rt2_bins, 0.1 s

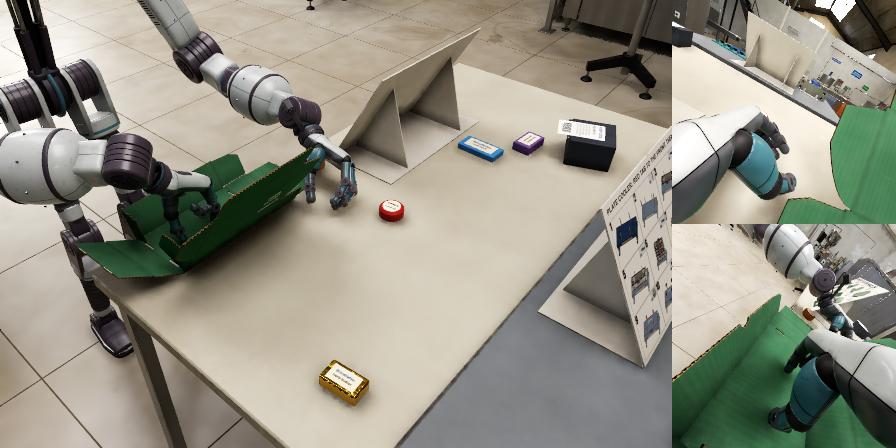R 623 -31 823, 12 1 -99, -5 100 1, 44, tips 21 14 153, 22 102 155, 9 54 93. L 774 212 839, 41 -77 -50, -89 -46 -1, 35, tips 22 -30 153, 30 -86 155, 6 -86 154. Base. Camera 1503 -544 1618, -52 57 -63, 74 67 0

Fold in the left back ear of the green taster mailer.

0 128 128 131 128 128 128 157 128 128 128 128 128 128 128 128 128 130 121 128 132 129 128 180 128 128 128 128 128 128 128 128 128 128 128 128
